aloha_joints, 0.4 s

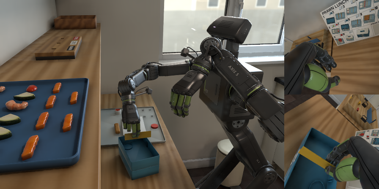R joints 85 10 -83 71 105 -62 -36, 497 103 146, 0 2 -100, -4 100 2, 0, tips 15 41 124, 24 54 125, 6 54 125, -10 42 56, -22 42 51. L joints 116 71 -69 123 85 -114 69, 371 335 374, -1 0 -100, -90 -43 0, 18, tips 15 -30 125, 21 -63 125, 5 -63 125, -12 -63 122, -27 -66 109. Torso joints 451. Base. Camera 625 1017 740, -16 -90 -40, -98 17 0
[2.020, 1.237, -1.205, 2.142, 1.478, -1.994, 1.209, 0.19, 0.015, -0.030, 0.125, 0.021, -0.063, 0.125, 0.005, -0.063, 0.125, -0.012, -0.063, 0.122, -0.027, -0.066, 0.109, 1.476, 0.168, -1.452, 1.238, 1.825, -1.075, -0.635, 0.00, 0.015, 0.041, 0.124, 0.024, 0.054, 0.125, 0.006, 0.054, 0.125, -0.010, 0.042, 0.056, -0.022, 0.042, 0.051, 0.451, 0.000, 0.000, 0.000]

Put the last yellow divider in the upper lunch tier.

[2.020, 1.236, -1.205, 2.141, 1.479, -1.994, 1.209, 0.19, 0.015, -0.030, 0.125, 0.021, -0.063, 0.125, 0.005, -0.063, 0.125, -0.012, -0.063, 0.122, -0.027, -0.066, 0.109, 1.458, 0.165, -1.455, 1.229, 1.816, -1.066, -0.647, 0.00, 0.016, 0.051, 0.121, 0.022, 0.049, 0.123, 0.006, 0.049, 0.122, -0.010, 0.042, 0.056, -0.021, 0.042, 0.051, 0.451, 0.000, 0.000, 0.000]
